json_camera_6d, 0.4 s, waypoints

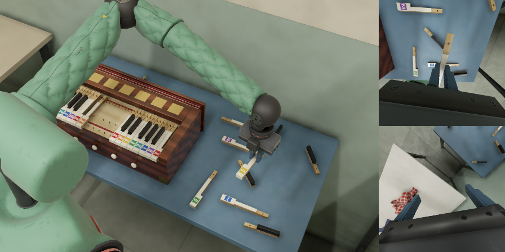R 548 60 1015, -1 65 76, -40 -70 59, 110. L 202 94 1315, 0 65 76, 80 46 -39, 11. Camera 1243, 1 -65 -76
{"right": {"position": [0.548, 0.060, 1.015], "rotation": [-0.917, 0.296, -0.269, -0.399, -0.701, 0.591], "gripper": 0.110}, "left": {"position": [0.202, 0.094, 1.315], "rotation": [0.603, -0.607, 0.517, 0.797, 0.456, -0.395], "gripper": 0.011}}

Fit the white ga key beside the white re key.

{"right": {"position": [0.549, 0.059, 1.016], "rotation": [-0.917, 0.295, -0.270, -0.400, -0.701, 0.591], "gripper": 0.110}, "left": {"position": [0.056, 0.042, 1.353], "rotation": [0.564, -0.625, 0.540, 0.826, 0.434, -0.360], "gripper": 0.000}}
